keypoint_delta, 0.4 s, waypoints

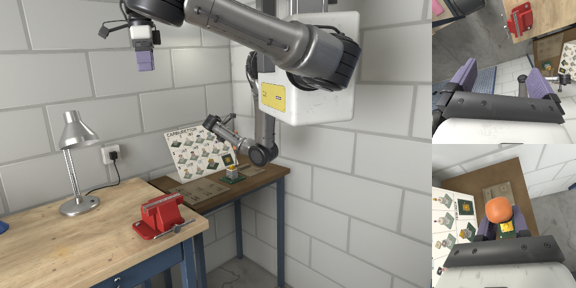R 67 401 1489, 63 65 44, 57 1 -82, 33. L -198 -3 851, 0 100 0, -16 0 99, 94. Base. Camera 618, -2 27 96, 100 6 0

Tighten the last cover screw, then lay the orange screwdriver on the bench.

R495479495500502491480502529 L500500500 B500500500
